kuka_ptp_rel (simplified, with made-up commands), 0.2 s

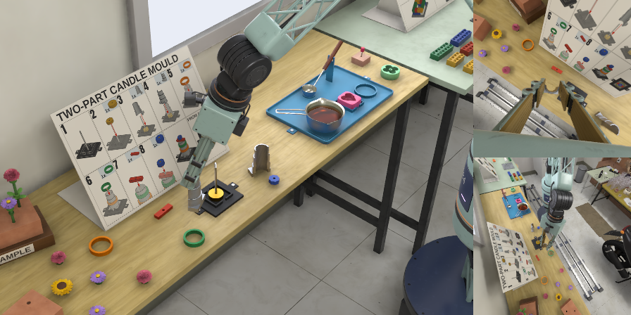R joints -26 35 96 -21 33 52, 865 330 165, 35 -5 -94, -18 -98 -2, 39. Torso joints 23. Camera 658 1598 1253, 6 -77 -63, -100 -9 0

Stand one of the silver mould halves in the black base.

PTP_REL {A1 -0.08, A2 -2.93, A3 4.09, A4 -3.04, A5 1.31, A6 10.47}
GRIP(33.4)
